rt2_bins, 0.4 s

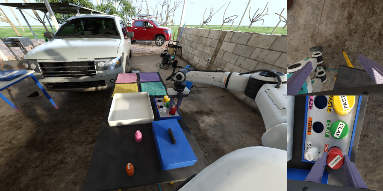R 478 -470 78, 0 0 -100, -39 -92 0, 43. L 320 320 338, 0 0 -100, 100 0 0, 128. Base. Head -29 37. Camera 146 -42 571, 70 -38 -61, -48 -88 0

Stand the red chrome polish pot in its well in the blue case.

0 128 128 119 128 128 128 183 128 128 128 128 128 128 0 128 128 128 128 128
